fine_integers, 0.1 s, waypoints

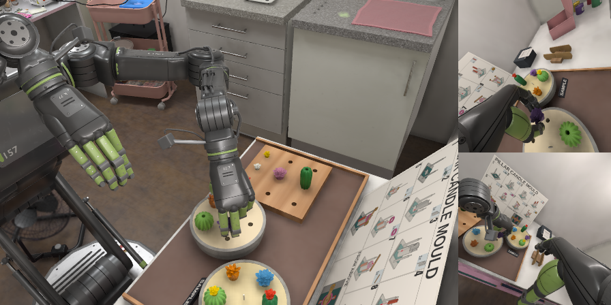R 427 -7 312, 0 0 -100, 100 0 0, 96, tips 15 -12 123, 21 106 124, 4 106 125, -13 107 122, -28 104 102. L 571 127 113, 0 -1 -100, -79 62 -1, 29, tips 15 -24 124, 24 -68 125, 6 -68 125, -10 -43 56, -22 -42 51. Camera 903 -239 738, -49 57 -66, 79 61 -6
42655,-652,31225,-22214,-22205,31,9600,1494,-1202,12307,2111,10564,12424,395,10632,12533,-1255,10667,12163,-2815,10435,10223,57061,12682,11251,13730,-28179,189,2861,1525,-2441,12431,2397,-6810,12537,558,-6794,12502,-984,-4340,5564,-2165,-4175,5076

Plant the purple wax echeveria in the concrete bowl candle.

42637,-659,31230,-22197,-22234,22,9600,1492,-1200,12307,2113,10562,12425,393,10631,12533,-1256,10665,12164,-2816,10434,10224,56963,12705,9830,13846,-28201,218,1390,1721,-4135,12028,2238,-5928,12363,552,-6144,12299,-996,-4368,5544,-2127,-4175,5076
